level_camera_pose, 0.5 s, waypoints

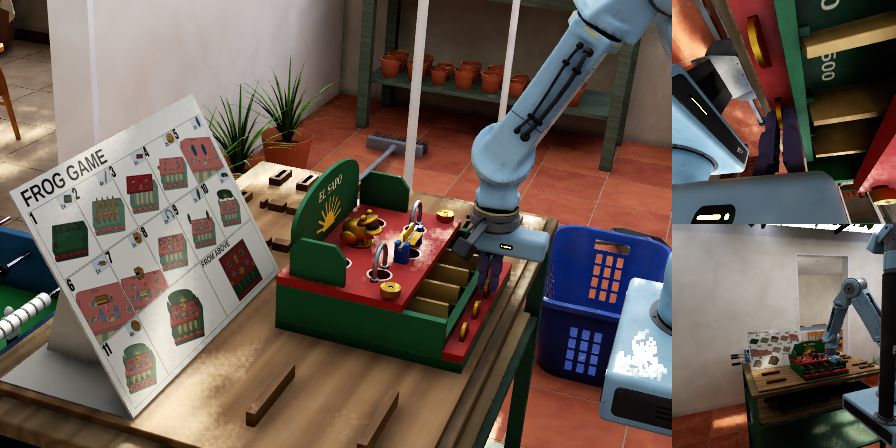R 253 668 1277, 0 100 0, -93 0 37, 5. Camera 730, 2 42 91, 100 -5 0
R563667569500600500407500537005

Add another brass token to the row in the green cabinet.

R563669569500600500407500537000
